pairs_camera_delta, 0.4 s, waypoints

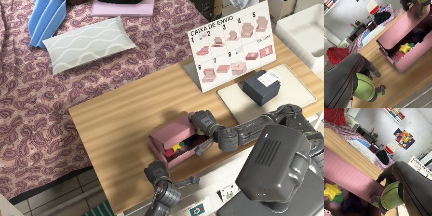R 128 71 1439, -17 22 96, -50 -86 10, 17, tips 16 25 124, 15 70 125, 7 43 69, -10 40 62, -22 39 56. L -6 251 1352, -2 38 92, 34 87 -35, 10, tips 16 -29 124, 15 -65 125, 6 -44 74, -10 -40 66, -21 -39 59. Base. Camera 1347, -5 -58 -81

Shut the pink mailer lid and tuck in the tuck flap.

R: position x=+11 y=+31 z=+18 rotation rx=+12.3 ry=-6.6 rz=+3.4 grip=-14 thumb thumb_x=+0 thumb_y=+6 thumb_z=-2 index index_x=+0 index_y=-5 index_z=-1 middle middle_x=+0 middle_y=+0 middle_z=+0 ring ring_x=+0 ring_y=+0 ring_z=+0 little little_x=+0 little_y=+0 little_z=+0 | L: position x=+0 y=+0 z=+0 rotation rx=+0.0 ry=-0.1 rz=+0.0 thumb thumb_x=+0 thumb_y=+0 thumb_z=+0 index index_x=+0 index_y=+0 index_z=+0 middle middle_x=+0 middle_y=+0 middle_z=+0 ring ring_x=+0 ring_y=+0 ring_z=+0 little little_x=+0 little_y=+0 little_z=-1 | base forward=+0 left=+0 turn_left=+0.0
